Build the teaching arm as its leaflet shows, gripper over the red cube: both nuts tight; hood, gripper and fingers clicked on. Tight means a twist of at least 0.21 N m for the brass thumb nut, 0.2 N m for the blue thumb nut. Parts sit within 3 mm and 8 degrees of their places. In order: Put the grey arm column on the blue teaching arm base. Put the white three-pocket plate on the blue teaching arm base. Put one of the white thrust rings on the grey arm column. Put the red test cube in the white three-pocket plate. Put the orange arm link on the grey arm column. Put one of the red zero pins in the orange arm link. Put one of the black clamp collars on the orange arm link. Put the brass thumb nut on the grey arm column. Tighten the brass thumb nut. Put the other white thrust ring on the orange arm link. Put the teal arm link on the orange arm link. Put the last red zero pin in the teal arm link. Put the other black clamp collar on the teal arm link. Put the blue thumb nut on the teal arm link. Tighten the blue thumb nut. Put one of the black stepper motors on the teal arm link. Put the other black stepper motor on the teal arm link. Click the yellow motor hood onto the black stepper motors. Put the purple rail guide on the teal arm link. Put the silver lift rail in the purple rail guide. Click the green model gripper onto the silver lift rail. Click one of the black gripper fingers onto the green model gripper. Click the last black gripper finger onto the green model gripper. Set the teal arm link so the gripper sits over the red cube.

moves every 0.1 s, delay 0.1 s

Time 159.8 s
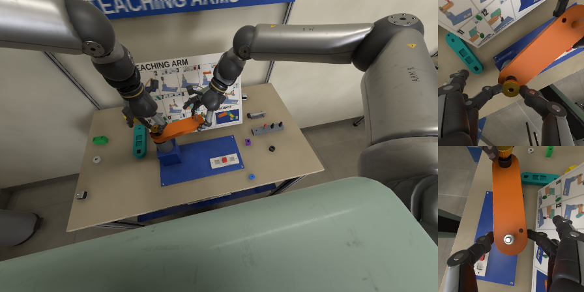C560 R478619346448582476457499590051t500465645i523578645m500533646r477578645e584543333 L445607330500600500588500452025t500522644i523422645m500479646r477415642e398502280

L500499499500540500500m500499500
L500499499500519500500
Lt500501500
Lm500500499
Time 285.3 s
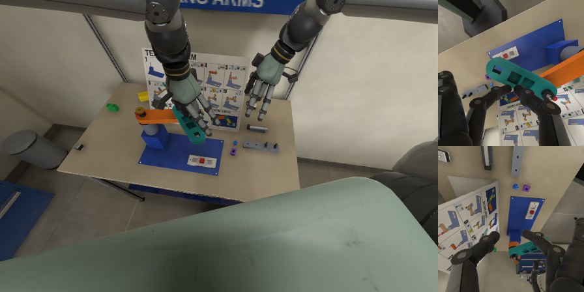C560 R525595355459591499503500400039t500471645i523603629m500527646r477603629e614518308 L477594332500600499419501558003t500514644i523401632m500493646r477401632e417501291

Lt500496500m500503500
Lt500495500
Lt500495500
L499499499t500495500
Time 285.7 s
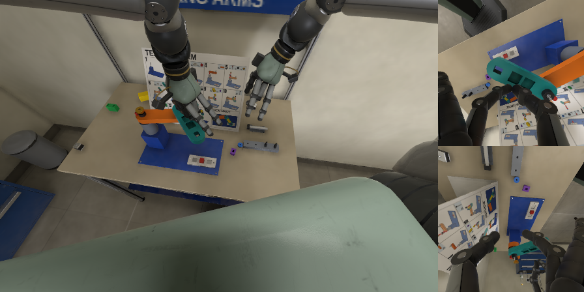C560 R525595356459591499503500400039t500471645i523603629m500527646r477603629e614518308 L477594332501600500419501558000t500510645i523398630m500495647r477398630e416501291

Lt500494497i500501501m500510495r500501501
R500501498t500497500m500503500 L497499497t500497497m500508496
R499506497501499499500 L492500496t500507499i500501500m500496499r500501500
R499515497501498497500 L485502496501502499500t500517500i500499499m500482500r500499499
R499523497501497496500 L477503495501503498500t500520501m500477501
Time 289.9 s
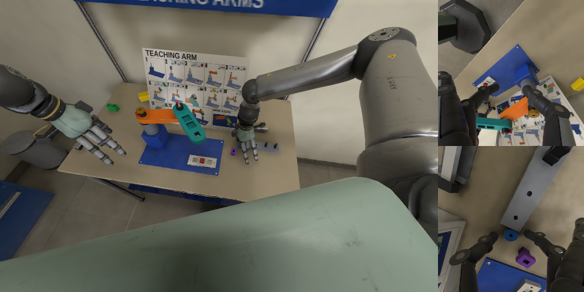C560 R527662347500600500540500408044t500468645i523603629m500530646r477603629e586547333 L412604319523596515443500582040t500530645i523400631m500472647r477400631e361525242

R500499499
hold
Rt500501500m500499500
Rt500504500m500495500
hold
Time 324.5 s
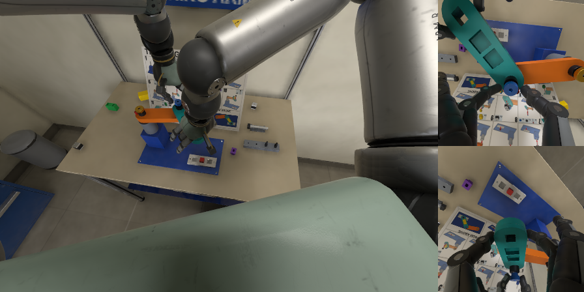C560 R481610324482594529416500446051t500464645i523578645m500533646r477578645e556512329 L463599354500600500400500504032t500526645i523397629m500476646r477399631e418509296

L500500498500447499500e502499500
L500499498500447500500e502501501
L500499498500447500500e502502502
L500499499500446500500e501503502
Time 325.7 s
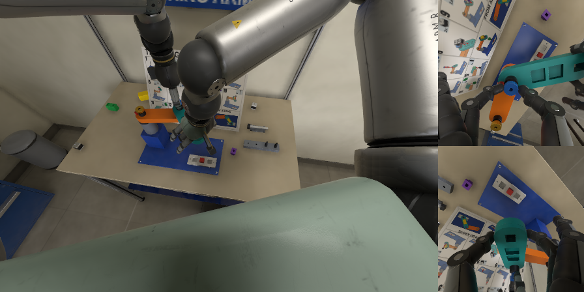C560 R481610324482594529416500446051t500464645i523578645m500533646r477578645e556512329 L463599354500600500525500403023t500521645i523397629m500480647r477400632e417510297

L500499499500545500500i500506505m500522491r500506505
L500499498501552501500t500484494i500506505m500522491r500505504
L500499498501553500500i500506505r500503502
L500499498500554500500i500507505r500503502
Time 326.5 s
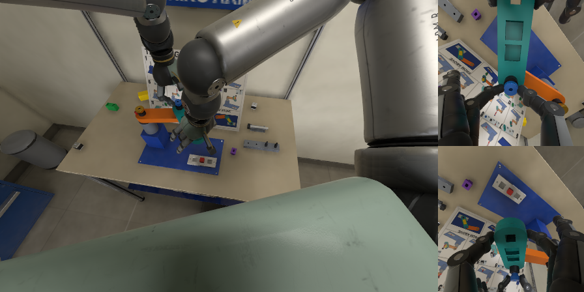C560 R481610324482594529416500446051t500464645i523578645m500533646r477578645e556512329 L463599354500600500409500458020t500519644i523411640m500482646r477411640e422502293

L500499498500552500500i500505503
L500499499500553500500e504499500
L500499499500554500500i500500499e500504503
L500499499501554500500i500500499e500503502
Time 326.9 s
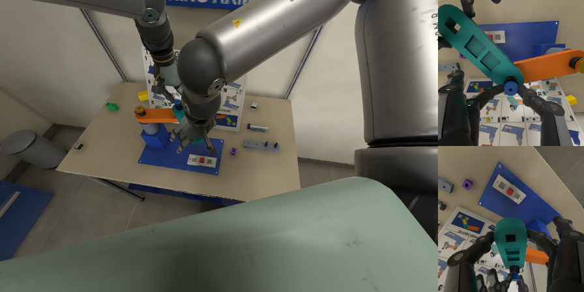C560 R481610324481594529416500446051t500464645i523578645m500533646r477578645e556512329 L463599354500600500407500536020t500519644i523416643m500482646r477413641e424499292

L500499499501553501500i500502501e502500501
L500499498501553501500i500505502e502502502
L500499498500553500500i500506503e502501501
L500499499500553500500e502501501
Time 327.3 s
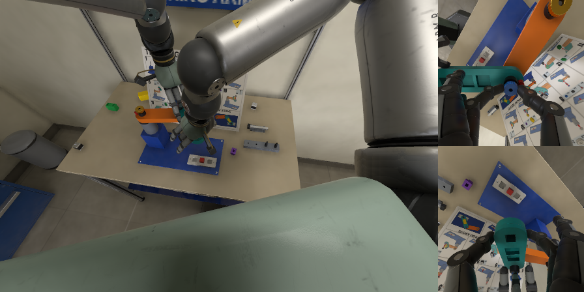C560 R481610324481594529416500446051t500464645i523578645m500533646r477578645e556512329 L463600354500600500463500593020t500519644i523417643m500482646r477413641e424499292

L499499499501553500500e501502502
L500499499501553500500e501501501
L500499499501554501500e502501501
L500499499501553501500e502502502
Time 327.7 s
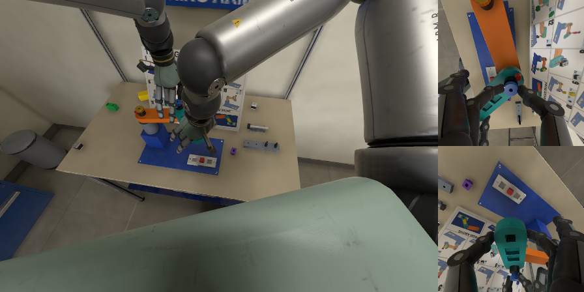C560 R481610324482594529416500446051t500464645i523578645m500533646r477578645e556512329 L463599354501600500541500591020t500519644i523422645m500482646r477413641e424499292

L500499498500553500500e500503503
L500499499500553500500e501501501
L500499499501553500500e502501501
L500499498501554500500e500503502
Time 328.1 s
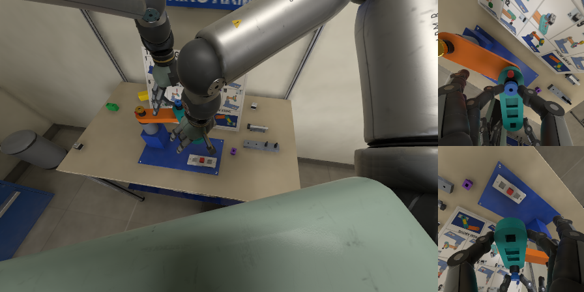C560 R481610324482594529416500446051t500464645i523578645m500533646r477578645e556512329 L463600354500600500594500533020t500519644i523422645m500482646r477413641e424499292

L500499499500554500500
L500499499500553500500
L500499499501553500500t500490497m500515495
L500499498501553500500t500498499m500504499
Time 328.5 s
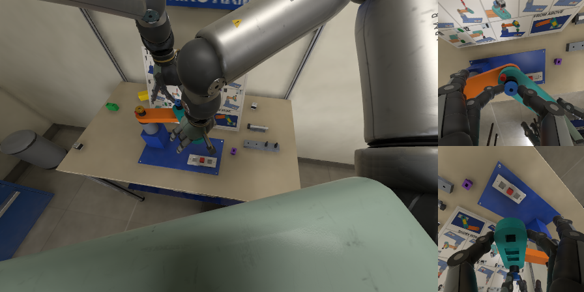C560 R481610324482594529416500446051t500464645i523578645m500533646r477578645e556512329 L463600354500600500588500453020t500520644i523422645m500482646r477413641e426497291

L500499498500546500500t500501500m500499500
L500499499500526500500
Lt500501500m500499500
hold
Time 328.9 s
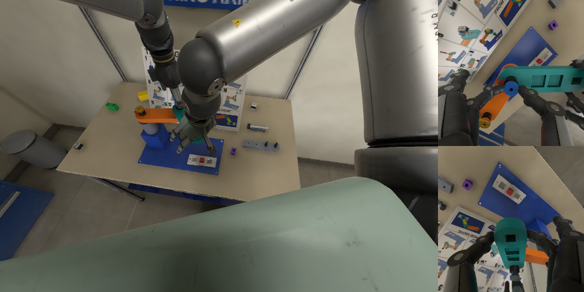C560 R481610324482594529416500446051t500464645i523578645m500533646r477578645e556512329 L463600354500600500544500410023t500521645i523422645m500481646r477413641e430494289

Lt500503500m500497500
Lt500504500
hold
Lt500502500i500490495m500498500r500494496
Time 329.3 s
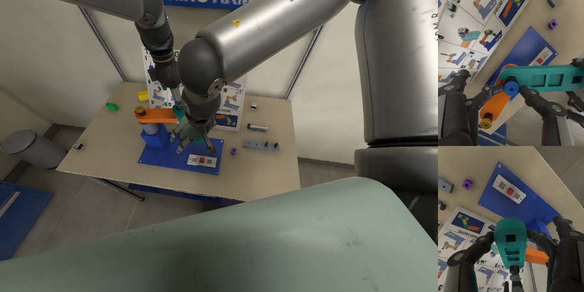C560 R481610324482594529416500446051t500464645i523578645m500533646r477578645e556512329 L463600354500600500544500410028t500524645i523422645m500478646r477413641e430494289

Li500486492r500492494
Li500483489
Li500487491m500499500r500496497
Li500489492r500489491
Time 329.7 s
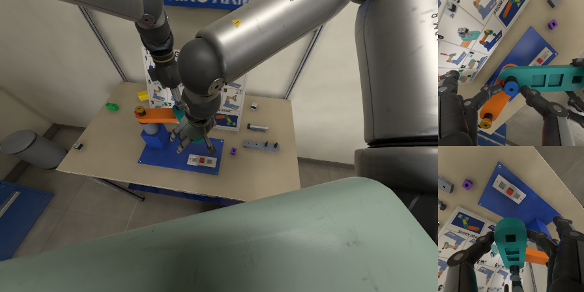C560 R481610324482594529416500446051t500464645i523578645m500533646r477578645e556512329 L463600354500600500544500410031t500525645i523408637m500477646r477408638e430494289

hold
Li500495496r500493494
Lr500497497
hold
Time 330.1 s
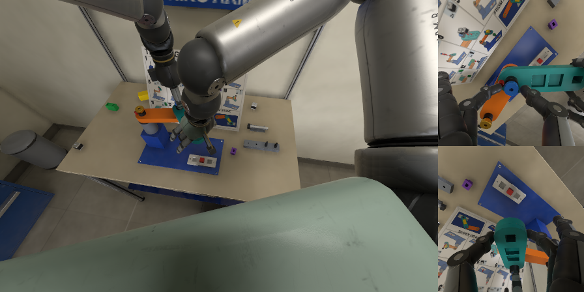C560 R481610324482594529416500446051t500464645i523578645m500533646r477578645e556512329 L463600354500600500544500410032t500525645i523399630m500476646r477399631e430494289

Lr500497497
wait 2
L501498498500488500500
L501498498500467500500
L500499499500452500500
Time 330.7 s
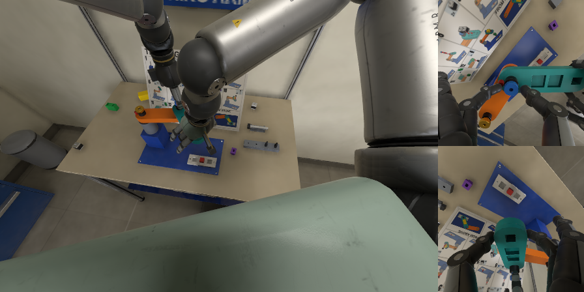C560 R481610324482594529416500446051t500464645i523578645m500533646r477578645e556512329 L463599354500600500550500413032t500525645i523398630m500476646r477400631e430494289

L499500499500447500500
L500500499500446500500
L500500499500447500500
L500499499500447500500
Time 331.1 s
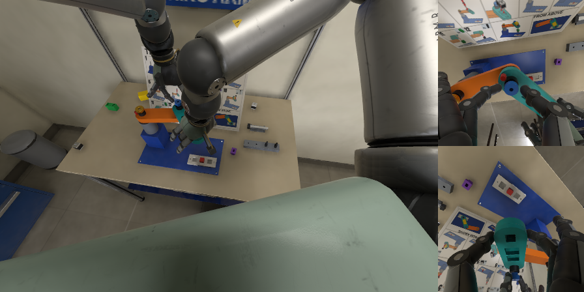C560 R481610324482594529416500446051t500464645i523578645m500533646r477578645e556512329 L463599354500600500596500472032t500525645i523398630m500476646r477400631e425499292

L501499498500446499500
L500499498500447499500
L500500499499447500500
L500500499499447500500
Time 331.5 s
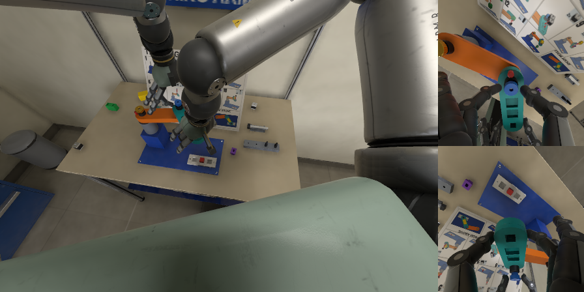C560 R481610324482594529416500446051t500464645i523578645m500533646r477578645e556512329 L463599354501600500586499551032t500525645i523398630m500476646r477400631e420505294

L501500499500447500500
L501499498500447500500e500505503
L500499498500447500500e502501501
L500498498500448500500e503499501
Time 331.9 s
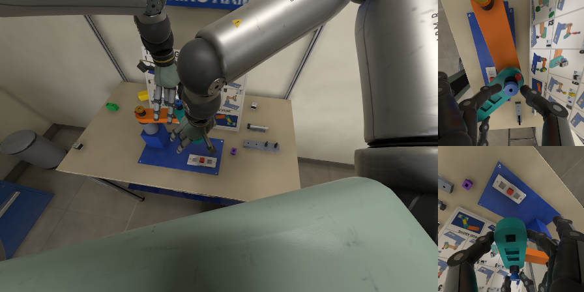C560 R481610324482594529416500446051t500464645i523578645m500533646r477578645e556512329 L463600354500600500522500598032t500525645i523398630m500476646r477400631e418509296

L500499499500447500500e503500501
L500499499500447500500e503501501
L500500499500447499500e502502502
L501499499500446499500e501502502
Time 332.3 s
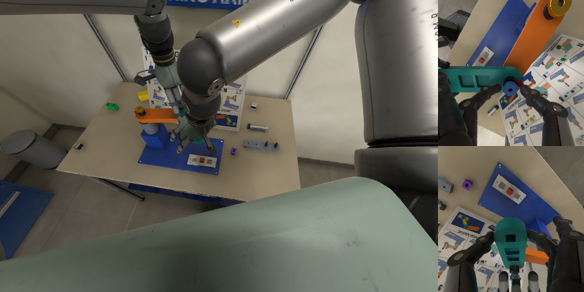C560 R481610324482594529416500446051t500464645i523578645m500533646r477578645e556512329 L463599354500600500445500584032t500525645i523398630m500476646r477400631e418509296

L500499498500446499500e502500501
L500500498499447500500
L500499499499447500500e502502502
L500500499500447500500e502500501
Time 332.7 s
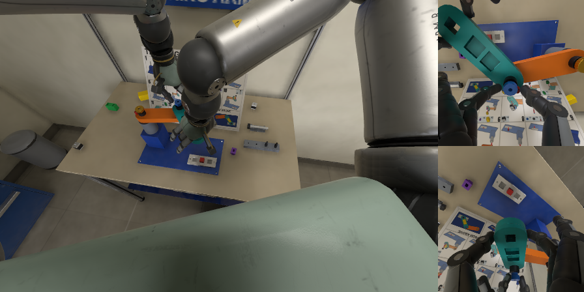C560 R481610324482594529416500446051t500464645i523578645m500533646r477578645e556512329 L463599354500600500402500518032t500525645i523398630m500476646r477400631e418509296

L501499499500448500500e502499500
L501499498500447499500e500503501
L500498499500446500500e501501501
L500499498500447500500e502500501
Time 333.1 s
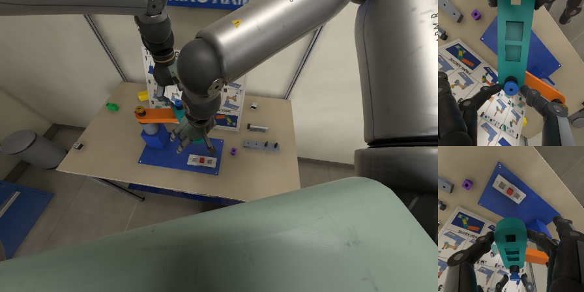C560 R481610324482594529416500446051t500464645i523578645m500533646r477578645e556512329 L463599354500600500419500441032t500525645i523398630m500476646r477400631e418509296

L500499499500447500500e501501501
L500500499500447500500t500497500m500503500r500498498
L500499499500446499500t500495500m500504500e497509504
L500500498500459499500m500504500
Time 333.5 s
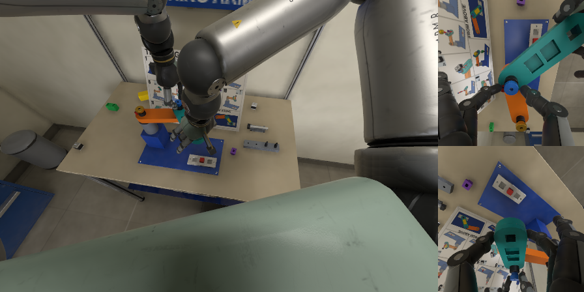C560 R481610324482594529416500446051t500464645i523578645m500533646r477578645e556512329 L463600354500600500487500401031t500525645i523398630m500476646r477400631e418510297

L500499498500481500500t500495500m500504500e502501501
Lt500499500m500501500
Lt500494498i500502502m500509497r500498498
L501500499501512500500t500490496i500506505m500516494r500502501e505495499
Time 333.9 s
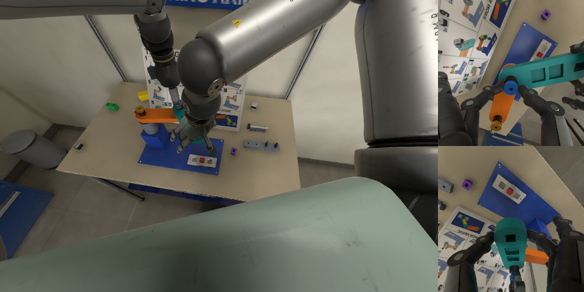C560 R481610324482594529416500446051t500464645i523578645m500533646r477578645e556512329 L463599354500600500525500403024t500521645i523398630m500480647r477401632e417511297

L500500499501533500500t500492497m500513496r500505504
L500498499500548500500t500491497i500506505m500513496r500506505
L501499498500553500500t500490497i500506505m500515495r500504503
L501499499500554500500t500488496i500506505m500518493r500503502
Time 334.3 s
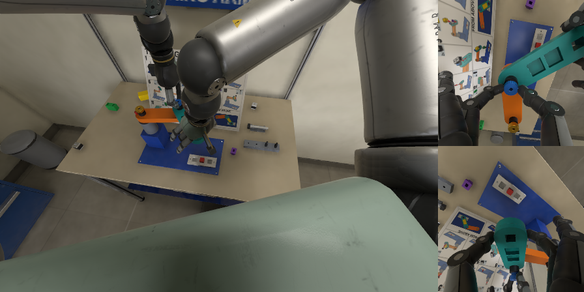C560 R481610324482594529416500446051t500464645i523578645m500533646r477578645e556512329 L463599354500600500482500402021t500520644i523403634m500481646r477407637e419507296

L501499499500553501500t500486495i500506504m500520492
L501499499501553501500t500485495i500504503m500522491r500502501e511487495
L501499498501553500500t500485494i500503502r500503502
L500499498500554500500i500504502r500503502
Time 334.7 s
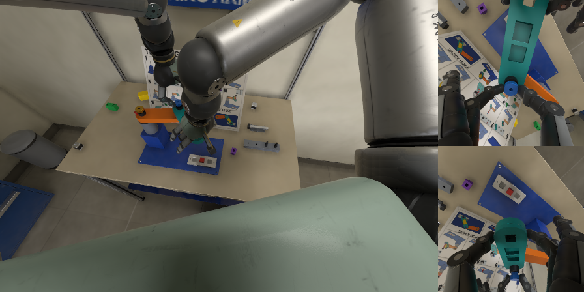C560 R481610324482594529416500446051t500464645i523578645m500533646r477578645e556512329 L463600354500600500416500445020t500520644i523410639m500482646r477410640e422503294

L500499499500553500500i500501501r500504502e506496499
L500499499500553500500i500502501r500502501e504499500
L500499499500553500500i500503502r500501501e502501501
L500499499501553500500i500502501r500503501e501502502
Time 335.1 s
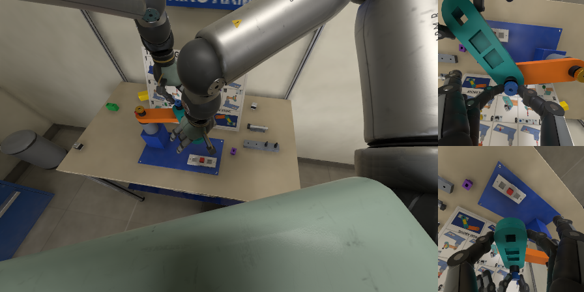C560 R481610324482594529416500446051t500464645i523578645m500533646r477578645e556512329 L463600354500600500403500523020t500519644i523412641m500482646r477415642e424500292

L500499499501553500500i500502501r500502501e502501501
L500499498501554501500m500522490r500500499e502501502
L500499498501553501500i500502501r500502501e502502502
L500499499500553500500e502501501
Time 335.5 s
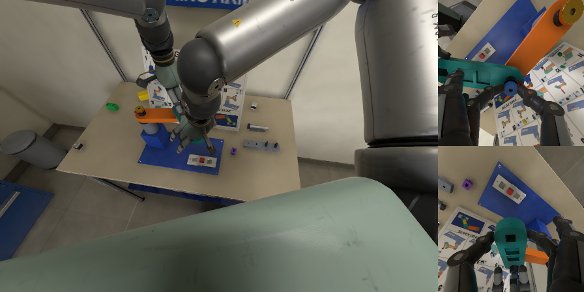C560 R481610324482594529416500446051t500464645i523578645m500533646r477578645e556512329 L463600354500600500450500587020t500519644i523415642m500482646r477416643e424499292

L500499499500554500500i500502501r500505502e502502502
L500499499501554501500e501502502
L500499499501553501500e502501501
L500499498500553500500i500502501m500522491r500502501e502501501
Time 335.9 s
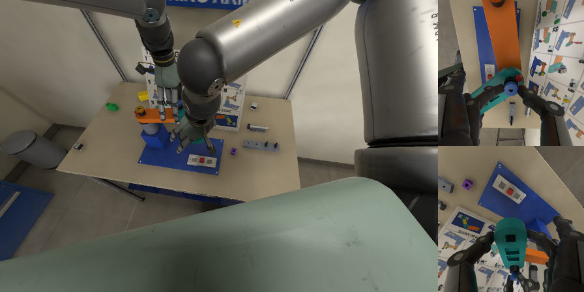C560 R481610324482594529416500446051t500464645i523578645m500533646r477578645e556512329 L463600354500600500529500596020t500519644i523417643m500482646r477421644e424500292

L500499498500553500500e501502501
L500499499501553500500e501501501
L500499499501552500500e501501501
L500499499501553500500e501502502
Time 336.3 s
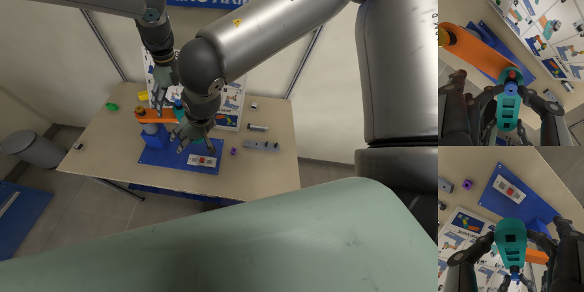C560 R481610324482594529416500446051t500464645i523578645m500533646r477578645e556512329 L463600354500600500589500545020t500519644i523419644m500482646r477422645e424499292

L500499499500554500500e502501501
L500499499500553500500e502501502
L500499499501553500500
L500499498501553500500t500492497m500511496
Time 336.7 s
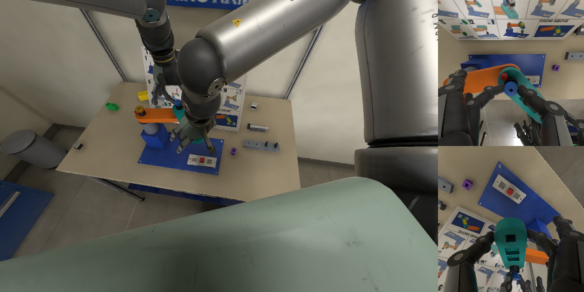C560 R481610324482594529416500446051t500464645i523578645m500533646r477578645e556512329 L463600354500600500594500467020t500519644i523419644m500482646r477422645e425499292

L500499498500554500500t500499500m500501500
L500499498500541500500t500501500m500499500
L500499499500520500500
Lt500501500m500499500
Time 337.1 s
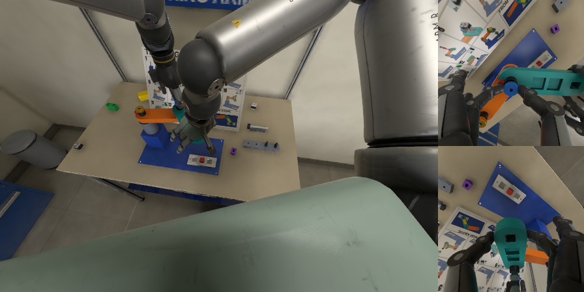C560 R481610324482594529416500446051t500464645i523578645m500533646r477578645e555512329 L463600354500600500547500412022t500521645i523419644m500481646r477422645e429495290

hold
Lt500504500m500497500
hold
hold
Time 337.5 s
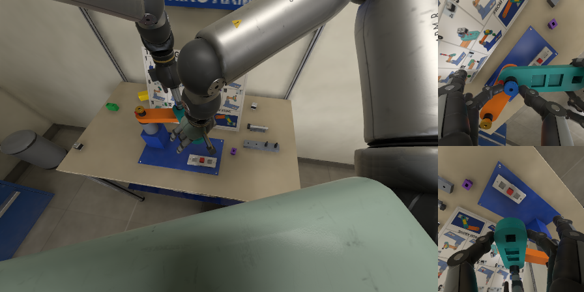C560 R481610324482594529416500446051t500464645i523578645m500533646r477578645e556512329 L463600354500600500543500410027t500523645i523419644m500479646r477422645e429495290

Li500490494r500488494
Li500484490m500499500r500484491
Li500484489m500499500r500484491
Rt500511499i500499500m500482495 Lm500499500r500488491
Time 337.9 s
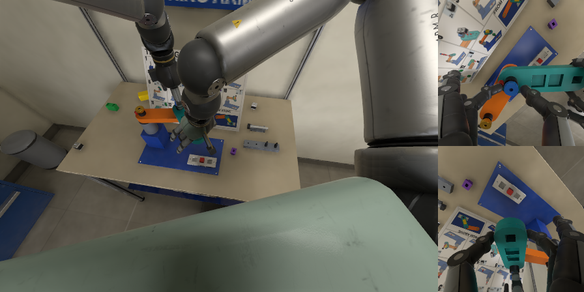C560 R481610324482594529416500446051t500464645i523578645m500533646r477578645e556512329 L463600354500600500543500410031t500525645i523408638m500477646r477411640e429495290

Li500495496r500490492
Li500494495m500499500r500493494
Li500492493r500495495
Li500496496r500497498
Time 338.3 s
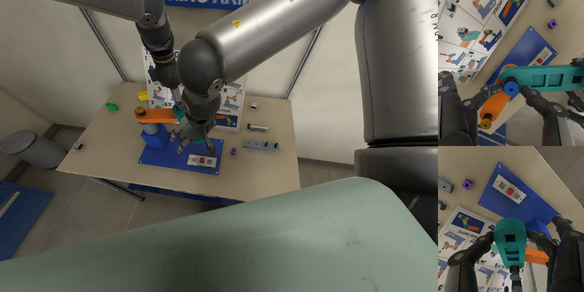C560 R481610324482594529416500446051t500464645i523577645m500532646r477578645e556512329 L463600354500600500544500410032t500525645i523401632m500476646r477400631e429495290

Li500498498
Rt500511498m500483496 Li500498498
Li500496496
Rm500484496
L500498499500490500500
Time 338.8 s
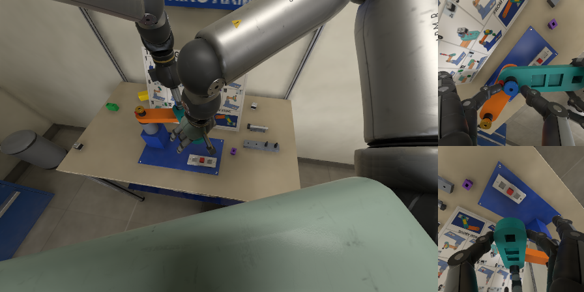C560 R481610324482594529416500446051t500464645i523577645m500532646r477578645e556512329 L463600354500600500544500410032t500525645i523400632m500476646r477397629e429495290

L500498499500469500500i500497498
L500499499500453500500
L500500498500448500500i500497497
L500500499500448500500i500499499
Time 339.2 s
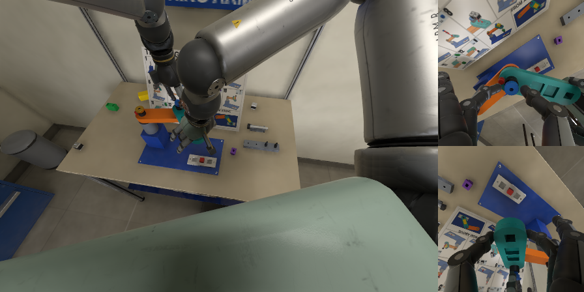C560 R481610324482594529416500446051t500464645i523577645m500532646r477578645e555512329 L463600354500600500576500435032t500525645i523399630m500476646r477398629e426497291

L500500499500448500500
L501500499500448500500
L501499498500447500500
L500499498500447500500
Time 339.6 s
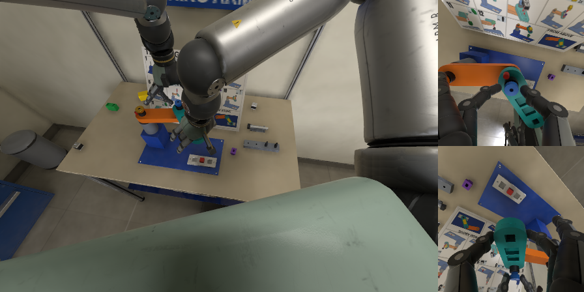C560 R481610324482594529416500446051t500464645i523577645m500532646r477578645e556512329 L463600354500600500600500508032t500525645i523397629m500476646r477398629e422503294

L500499499500448500500
L500499499500448500500
L500500498500448500500e498508504
L500500499500448499500e500504502
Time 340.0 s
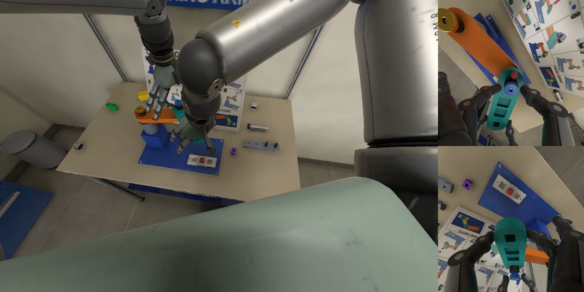C560 R481610324482594529416500446051t500464645i523577645m500532646r477578645e556512329 L463600354500600500564500577032t500525645i523398629m500476646r477398629e418508296

L501499499500448499500e502501501
L501499498500447500500e502502502
L500499498500448500500e503500501
L500499499499448499500
